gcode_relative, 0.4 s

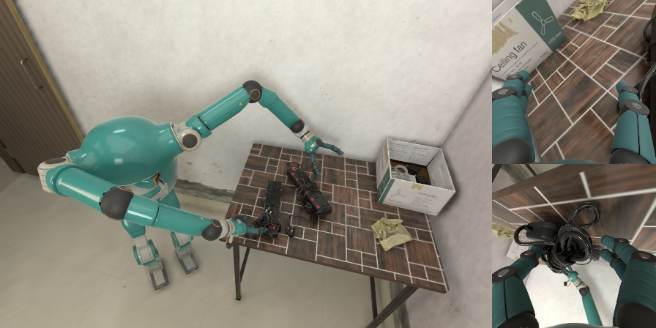R 456 334 53, -11 79 -61, -89 -35 -29, 88, tips 0 -57 145, 12 48 146, -12 48 147. L 364 816 97, 77 31 -56, 6 -90 -42, 126, tips 0 75 146, 12 -74 146, -12 -74 146. Camera 977 -9 972, -63 37 -68, 51 86 0

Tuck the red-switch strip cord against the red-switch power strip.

T1 G91 G1 X-0.7 Y-9.5 Z20.0 A0.0 B0.0 C0.0 S80.2
T1 M100 (thumb) 0.0 7.2 1.2
